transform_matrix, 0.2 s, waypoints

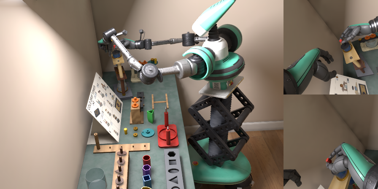R 662 235 380, 41 90 -11, 91 -41 7, 4, tips 15 33 124, 16 60 125, 7 44 65, -10 42 57, -21 41 52. L 596 375 408, 14 -7 -99, -87 47 -16, 32, tips 15 -23 124, 24 -70 125, 6 -70 125, -10 -41 66, -21 -39 60. Base. Camera -701 1622 1226, 54 -64 -54, -79 -60 -8
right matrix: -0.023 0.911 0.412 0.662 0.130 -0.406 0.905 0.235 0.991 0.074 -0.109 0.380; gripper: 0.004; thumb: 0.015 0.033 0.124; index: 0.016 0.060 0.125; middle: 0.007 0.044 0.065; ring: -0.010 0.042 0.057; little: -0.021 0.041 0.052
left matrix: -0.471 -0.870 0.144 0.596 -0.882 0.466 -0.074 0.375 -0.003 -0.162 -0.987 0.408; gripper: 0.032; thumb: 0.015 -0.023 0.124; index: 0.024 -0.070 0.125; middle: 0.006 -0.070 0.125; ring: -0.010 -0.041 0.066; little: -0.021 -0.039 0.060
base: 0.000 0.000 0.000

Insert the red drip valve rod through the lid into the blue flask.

right matrix: -0.023 0.911 0.412 0.661 0.130 -0.406 0.905 0.235 0.991 0.074 -0.109 0.380; gripper: 0.000; thumb: 0.016 0.039 0.123; index: 0.017 0.054 0.123; middle: 0.006 0.044 0.066; ring: -0.010 0.042 0.058; little: -0.021 0.041 0.053
